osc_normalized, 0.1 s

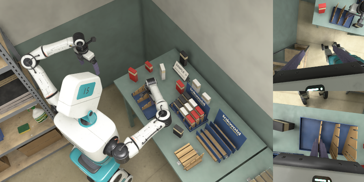R 539 -65 41, 0 1 -100, 38 92 1, 5. L 347 270 412, 0 0 -100, 0 -100 0, 128. Base. Camera -188 -675 1716, 37 39 -84, 62 -78 -8

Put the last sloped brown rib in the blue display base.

[0.000, 0.000, 0.000, 0.000, 0.000, 0.000, 0.76, 0.000, 0.000, 0.000, 0.000, 0.000, 0.000, -1.00, 0.000, 0.000, 0.000]
